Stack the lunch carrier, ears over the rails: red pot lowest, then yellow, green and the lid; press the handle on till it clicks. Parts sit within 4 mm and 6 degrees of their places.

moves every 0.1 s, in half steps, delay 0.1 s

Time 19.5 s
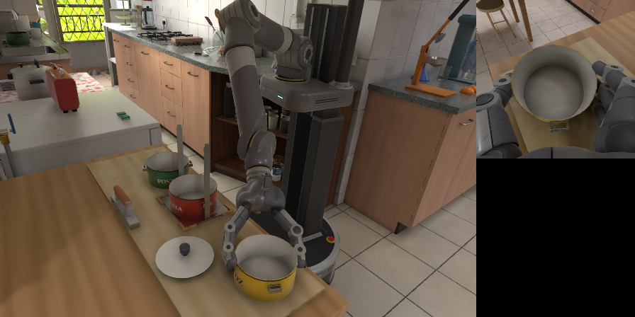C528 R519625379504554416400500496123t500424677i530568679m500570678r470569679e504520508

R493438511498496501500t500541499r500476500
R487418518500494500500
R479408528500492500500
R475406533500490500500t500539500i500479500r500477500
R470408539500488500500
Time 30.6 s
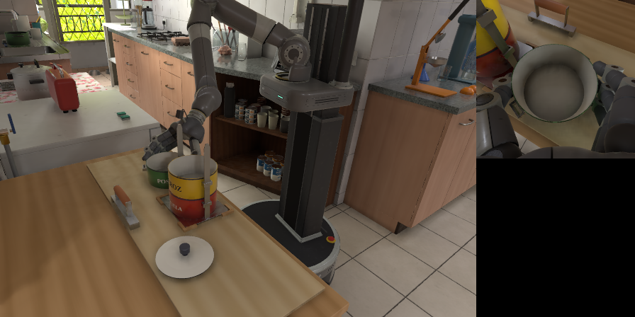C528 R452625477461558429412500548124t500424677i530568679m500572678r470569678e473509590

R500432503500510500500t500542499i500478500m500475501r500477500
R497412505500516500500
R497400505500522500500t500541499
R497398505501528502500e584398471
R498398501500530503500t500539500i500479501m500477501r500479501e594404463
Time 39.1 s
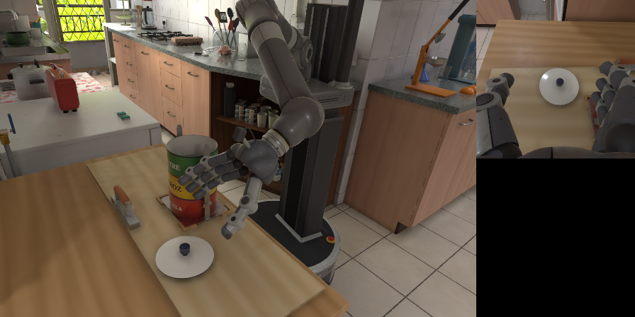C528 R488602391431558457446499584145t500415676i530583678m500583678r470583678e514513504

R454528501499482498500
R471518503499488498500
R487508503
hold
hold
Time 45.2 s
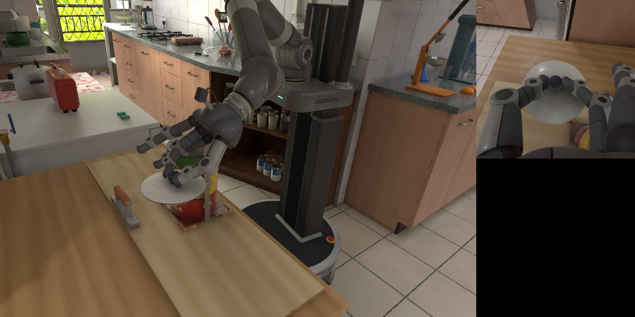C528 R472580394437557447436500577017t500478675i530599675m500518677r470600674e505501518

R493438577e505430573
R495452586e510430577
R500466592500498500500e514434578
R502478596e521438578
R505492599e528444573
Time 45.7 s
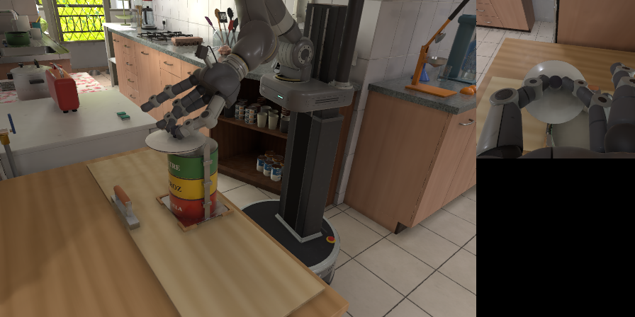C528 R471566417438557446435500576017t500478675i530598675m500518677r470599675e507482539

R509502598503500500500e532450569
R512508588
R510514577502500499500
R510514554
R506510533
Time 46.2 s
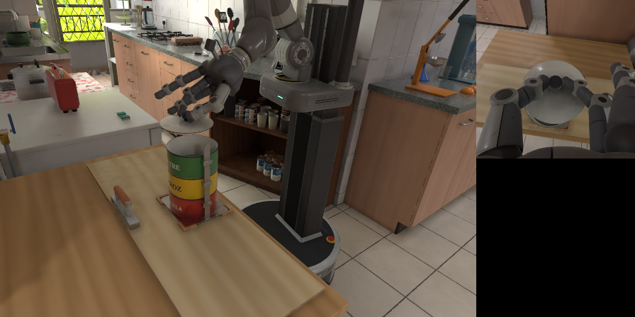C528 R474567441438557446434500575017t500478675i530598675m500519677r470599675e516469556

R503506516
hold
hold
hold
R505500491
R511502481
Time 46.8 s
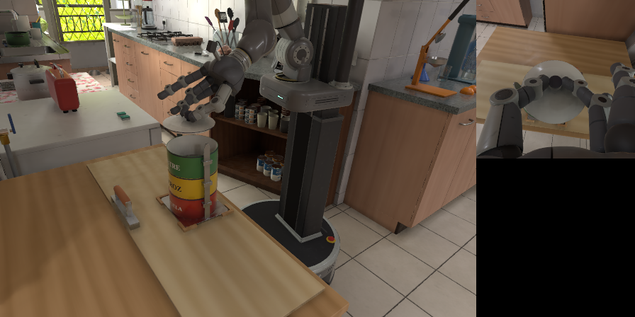C528 R475569444438557446434500576017t500478675i530598675m500519677r470599675e518467559

R509504480
R506506482498498501500
R502514490
R503526497500500500500e476518486
R502536499
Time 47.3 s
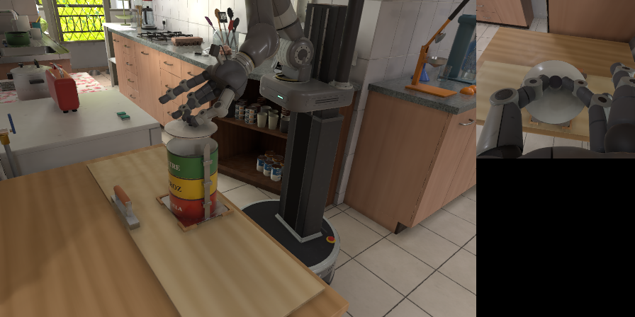C528 R477571440438557446434500575017t500478675i530598675m500519677r470599675e515470555

R500540500
R501532502
R500522503
R501518502
R500516500
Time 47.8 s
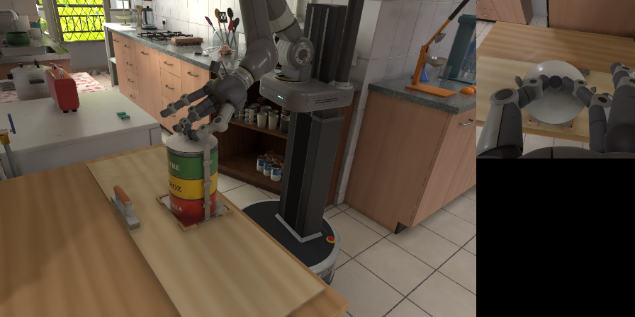C528 R477580440438557446434500575017t500478675i530598675m500519677r470599675e509475550

R500508500
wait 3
Rt500513495m500480492r500499500
R500500500t500504499m500493498
Rt500499500m500501500r500501500
Rt500498500m500502500r500501500
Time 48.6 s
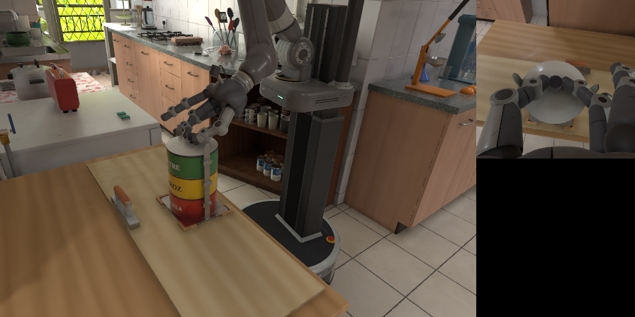C528 R477582440438557446434500575018t500478675i530598675m500519677r470598675e508476549

Rt500497500m500503500
Rt500496500m500503500
Rt500487500i500513492m500512500r500512492
Rt500489500i500516490r500519488
Ri500516490r500519487
Ri500516489r500514489
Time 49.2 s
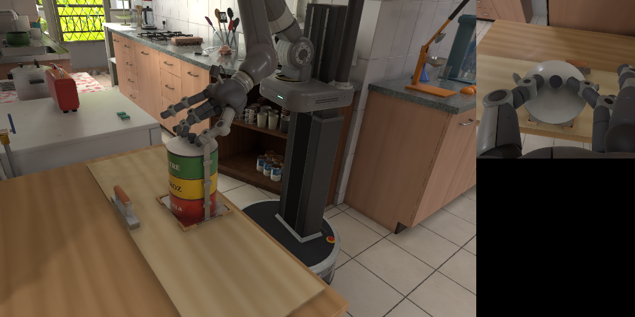C528 R477582440438557446434500575042t500466675i530609669m500531677r470612667e508476549

Rt500498500i500512491m500503500
R496490501502500499500t500490500i500509493m500510500r500507494
R491476502505502496500t500482500m500518500r500508493
R480470501508504491500t500475500i500502498m500525500
R466474496512504486500t500474500m500525500e503492516
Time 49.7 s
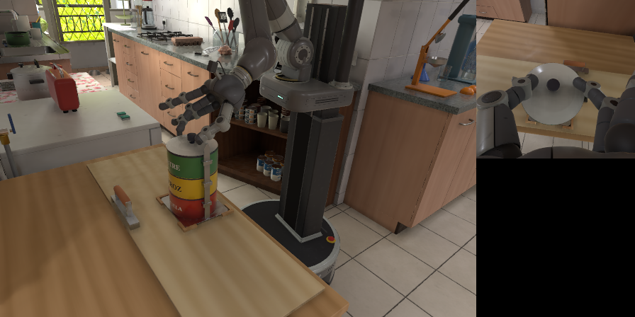C528 R475579440439560448435499576067t500454676i530623658m500545678r470620661e510474551

R444486488513506484500r500505496e481510508
R424500479515506480500i500503497m500509500e458530495
R416520472517504479500i500503497e441550484
R415536471515504480500r500501499e432566475
R420550474515504480500
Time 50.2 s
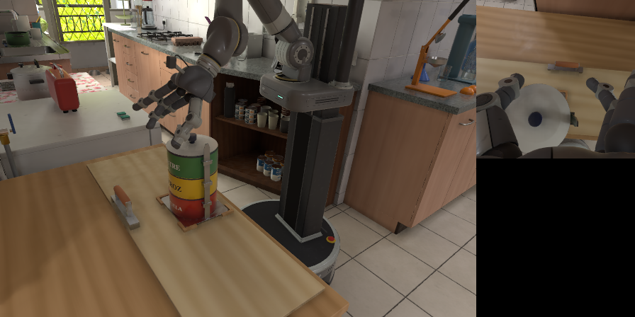C528 R457579435448576461439500579109t500433676i530622659m500565678r470625657e502480551

R427558479513502482500
R432566483512502486500
R436570485510504487500
R444570488508504488500
R454564494507502492500
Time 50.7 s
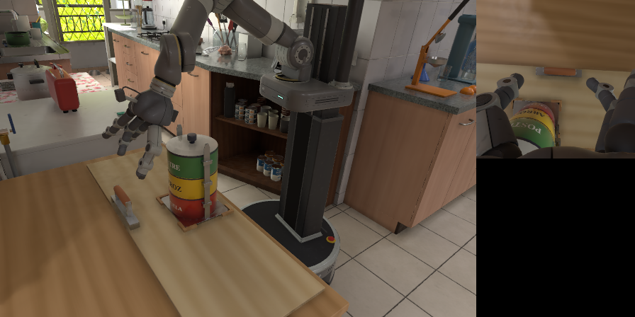C528 R438597430461588472442500581110t500432676i530622659m500566678r470625657e486502541

R466548496503502495500
R478532498502502496500
R489516499502500499500
hold
hold
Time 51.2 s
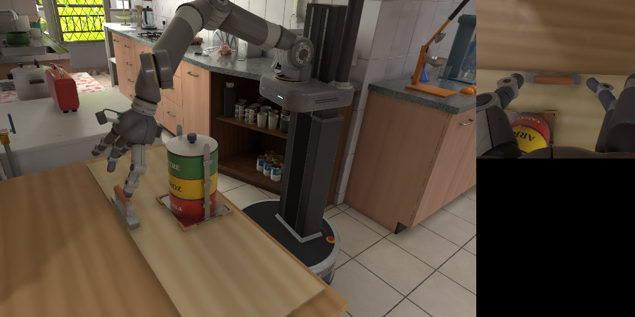C528 R431608429465591476442500582110t500432676i530622659m500566678r470625657e482515536

hold
R499514498
R496528495
R495542494
R496552495500500500500
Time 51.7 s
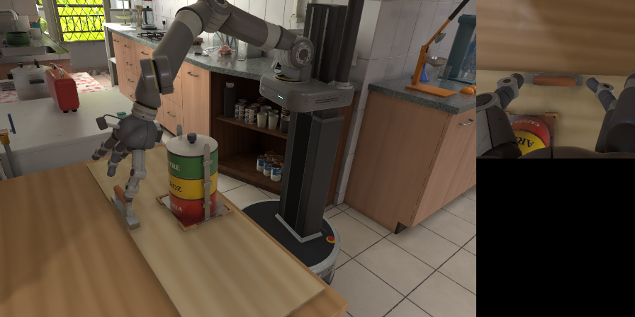C528 R430612429465591476442500582110t500432676i530622659m500566678r470625657e481517535

R500556500
R504552505
R505540506
R503528507
R503514503
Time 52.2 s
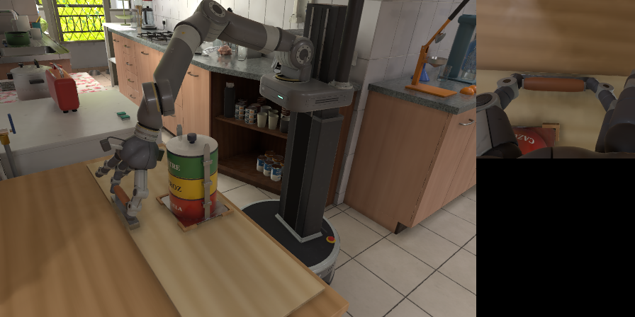C528 R431625429465591476442500582110t500432676i530622659m500566678r470625657e480523533

R501504502
hold
hold
R502500499t500505500i500503498m500495500
Rt500513500m500488500
R500500497m500487500
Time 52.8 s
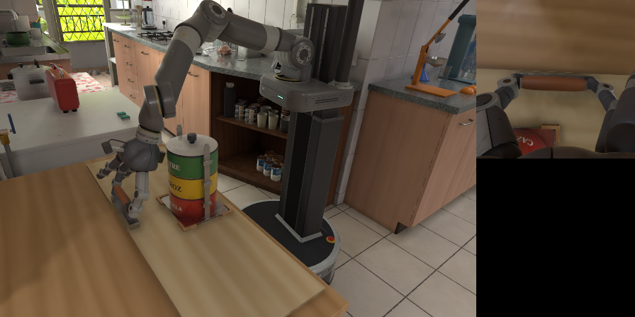C528 R431626429465591476442499582107t500434676i530623658m500564678r470625657e480524533

Rm500487500
Rt500502500m500495500
Rt500500501i500499501m500489500r500499501
Rt500516500i500494505m500467495r500495504
R500498500t500532497i500493506m500448487r500493506
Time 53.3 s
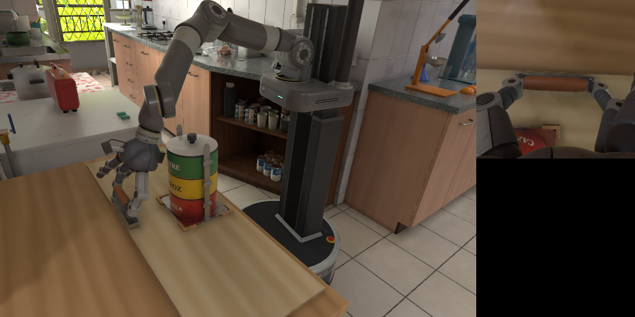C528 R431626429465591476442500582091t500440676i530624657m500554678r470624657e480524533

R500484500t500537495i500492506m500446484r500493506
R497466500t500543492i500492506m500443481r500492506
R494446499i500492506r500492506
R493430501i500492505r500492506
R500416503t500540493i500492505r500492505e504466517
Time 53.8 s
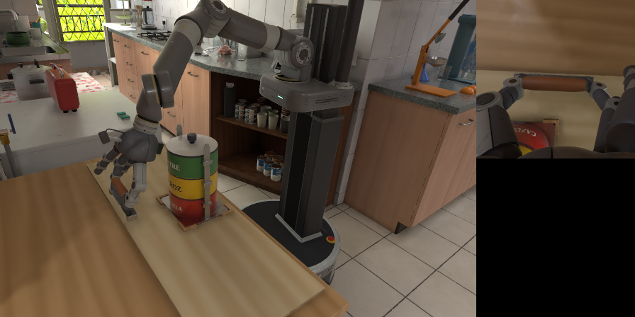C528 R430618429465590476442500582087t500441676i530612666m500551678r470613666e481521534

R509406505i500492505r500492505
R525406508i500492505
R539410510i500492505r500493504
R548414512i500492504
R554418513
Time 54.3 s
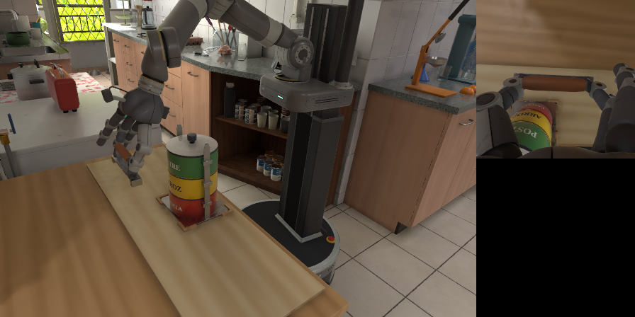C528 R436593431465590475442500582087t500441676i530601674m500551678r470603673e484507540

R561422515i500496502r500497501
R566428519
R572434522i500498501r500497501
R577440523r500496502
R583452526
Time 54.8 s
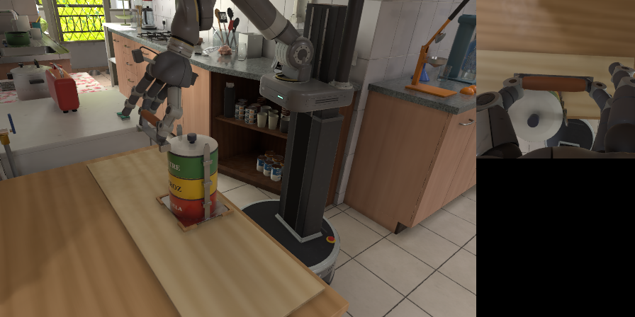C528 R455572436465590475442500582087t500441676i530595676m500551678r470598675e494489547

R587462528
R581480527e536460522
R570494523e528472519
R551504518
R534508514
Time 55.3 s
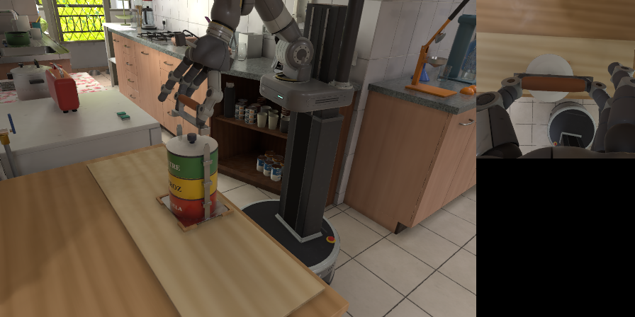C528 R476566443465590475442500582087t500440676i530595676m500550678r470595677e505477554

R518504506
R504502502
hold
hold
R494502492
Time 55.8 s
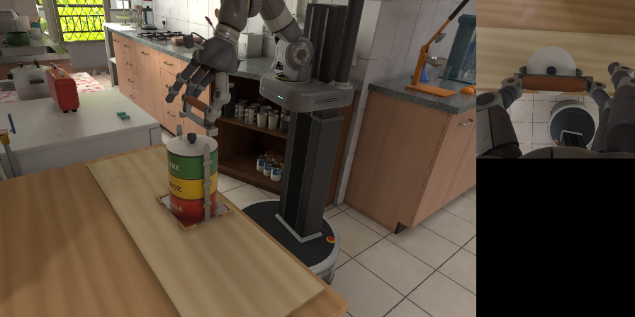C528 R479567444465591476442500582087t500440676i530595676m500550678r470595677e507475555

R486504483
R485508481499500498500
R487510484
R494514492
R499516496
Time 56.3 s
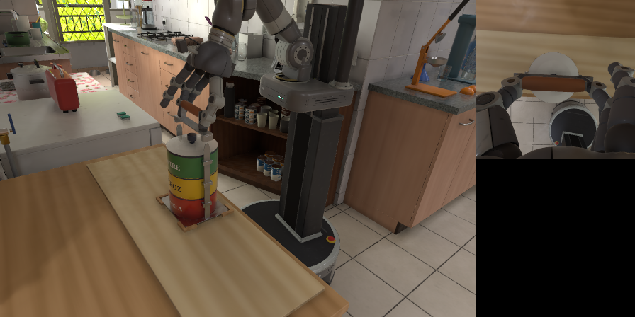C528 R476569440466591476442500582087t500440676i530595676m500550678r470595677e504478552

R500518500
R500516503
R500510503
hold
hold
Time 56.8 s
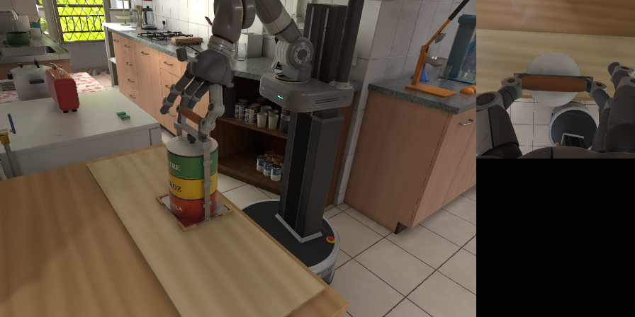C528 R476573440466591475442500582087t500440676i530595676m500550678r470595677e503479551

hold
R500508500
R500518500
R500524500
R500532500
R500540500m500442480
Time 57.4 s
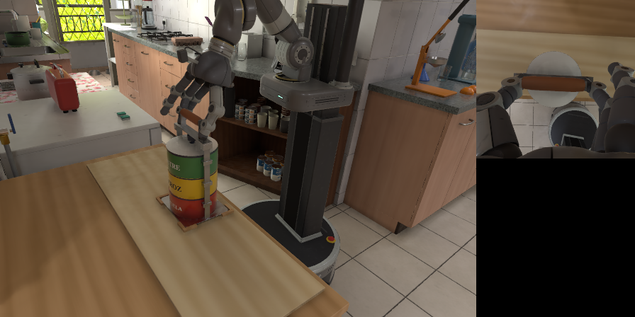C528 R476574440465590475442500582087t500440676i530595676m500550677r470595677e503480550

R500548500
R500550500
hold
R500542500
R500532500
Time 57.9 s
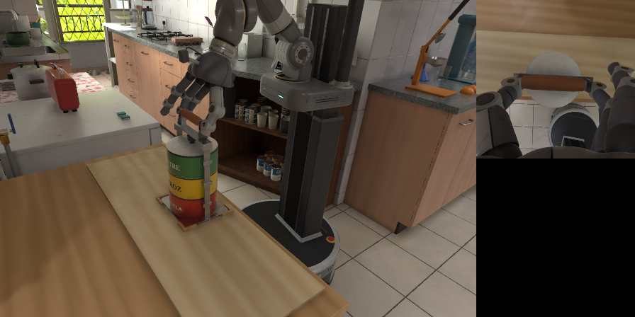C528 R476574440464590474442501582087t500440676i530595676m500550677r470595677e503480550

R500524500
R500518500
hold
hold
R500508500
